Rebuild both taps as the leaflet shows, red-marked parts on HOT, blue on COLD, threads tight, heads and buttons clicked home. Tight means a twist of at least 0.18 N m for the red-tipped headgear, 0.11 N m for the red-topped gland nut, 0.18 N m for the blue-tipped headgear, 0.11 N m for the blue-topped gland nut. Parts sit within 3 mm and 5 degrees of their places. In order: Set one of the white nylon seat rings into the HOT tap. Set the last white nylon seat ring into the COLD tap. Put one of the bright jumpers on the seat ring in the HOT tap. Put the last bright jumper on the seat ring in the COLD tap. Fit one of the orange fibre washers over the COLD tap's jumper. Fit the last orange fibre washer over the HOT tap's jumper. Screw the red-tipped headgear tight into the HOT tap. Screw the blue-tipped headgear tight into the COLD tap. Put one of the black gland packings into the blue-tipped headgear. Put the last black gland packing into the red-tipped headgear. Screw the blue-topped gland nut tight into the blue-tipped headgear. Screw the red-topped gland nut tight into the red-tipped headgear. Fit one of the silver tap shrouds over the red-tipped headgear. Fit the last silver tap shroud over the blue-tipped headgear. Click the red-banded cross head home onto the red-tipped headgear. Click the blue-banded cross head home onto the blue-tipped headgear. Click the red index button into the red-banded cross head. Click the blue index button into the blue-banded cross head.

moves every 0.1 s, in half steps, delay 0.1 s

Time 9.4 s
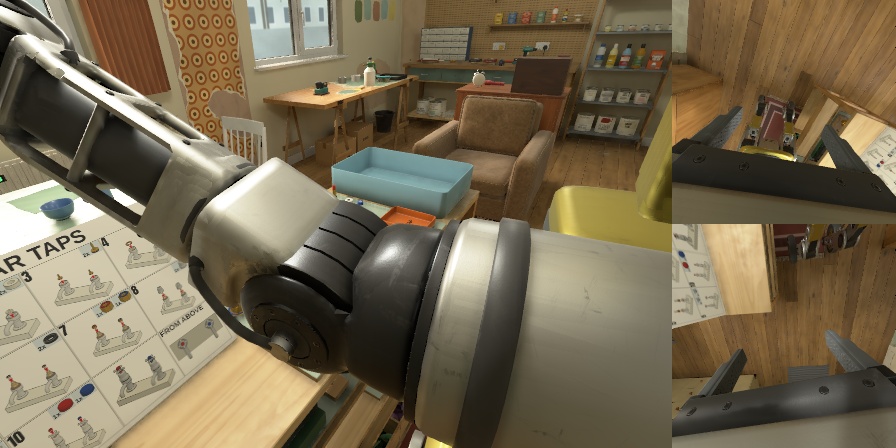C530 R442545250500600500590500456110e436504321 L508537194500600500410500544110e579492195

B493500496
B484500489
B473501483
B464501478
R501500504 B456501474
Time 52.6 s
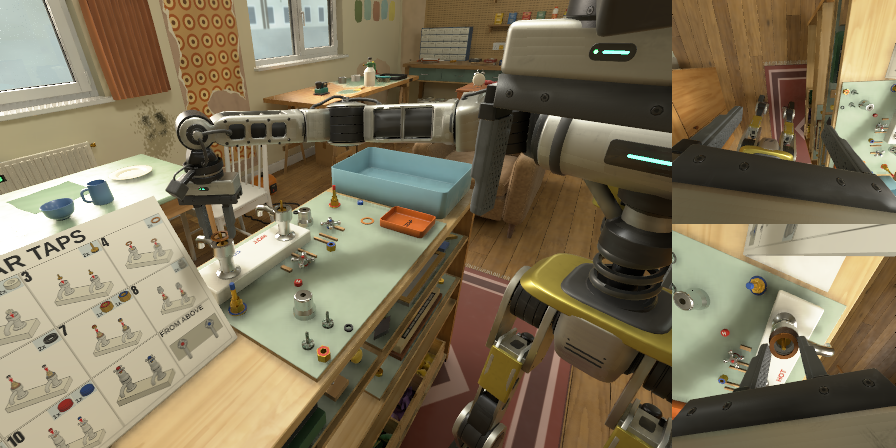C530 R439596405500600500400500502038e506547431 L539536303500600500438500578110e604492273

hold
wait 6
R500506500
R500512500
R500514500
R499508498500500500510
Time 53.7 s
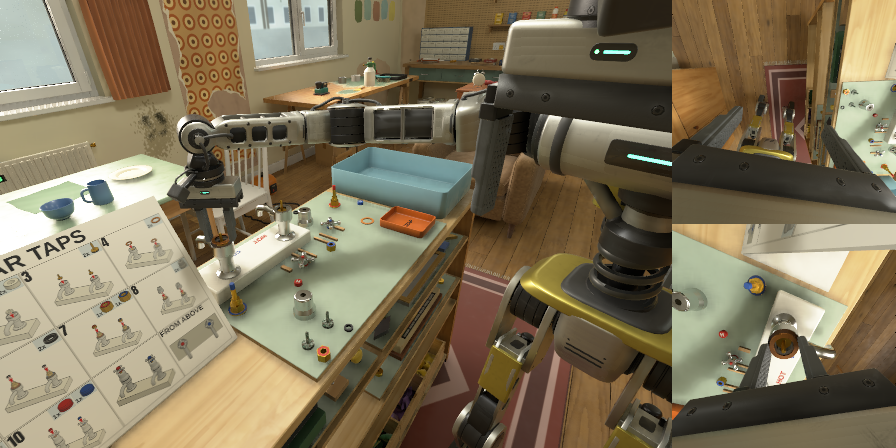C530 R439599405500600500400500503038e506548431 L539536303500600500438500578110e604492273

R499504498500500500508
hold
hold
hold
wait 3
R503478503
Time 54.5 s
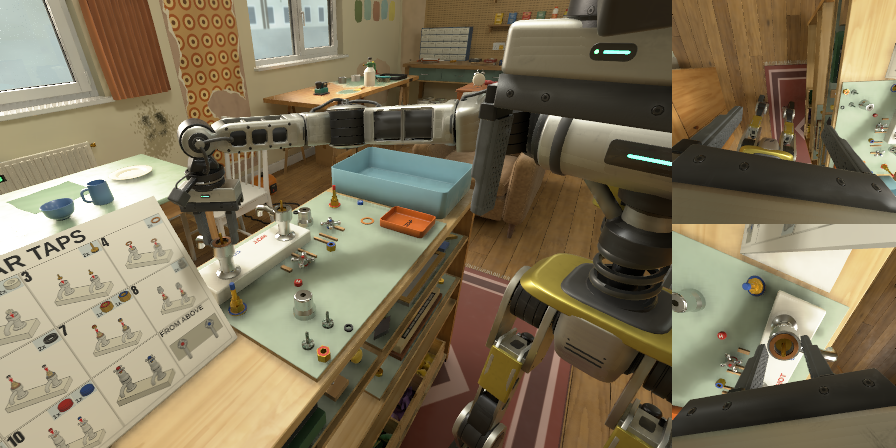C530 R439599405500600500400500503046e506548431 L539536303500600500438500578110e604492273

R509460507500498500500
R534458528500496500500
R559470548500494500500
R576486563500492500500
R583502567500492500500
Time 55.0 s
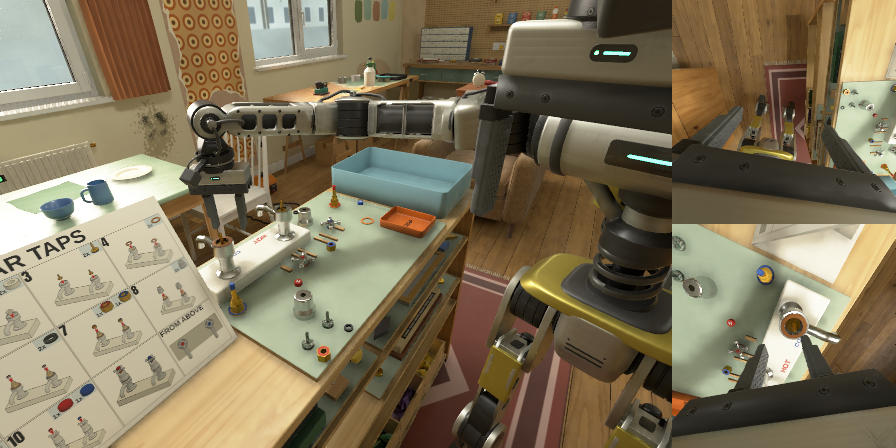C530 R447591412500600500400500499046e514544446 L539536303500600500438500578110e604492273

R585510566499492498500
R585512566499492498500
R586514568499492498500
R584514568500492500500e587460554
R583512567500492500500e588466545
